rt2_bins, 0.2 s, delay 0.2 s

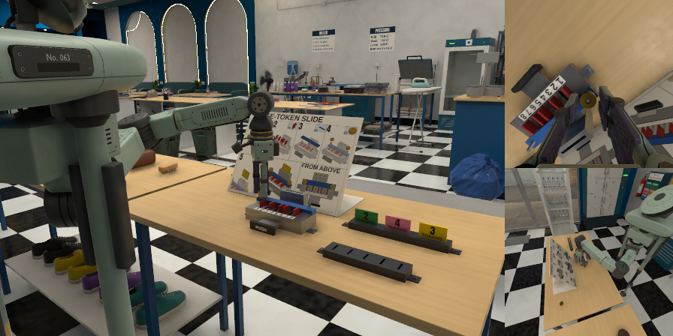R 633 -273 75, 0 0 -100, 92 39 0, 32. Base. Camera -380 -508 415, 94 24 -26, 24 -97 -3

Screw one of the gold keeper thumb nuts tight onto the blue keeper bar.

0 128 128 128 128 128 169 187 128 128 128
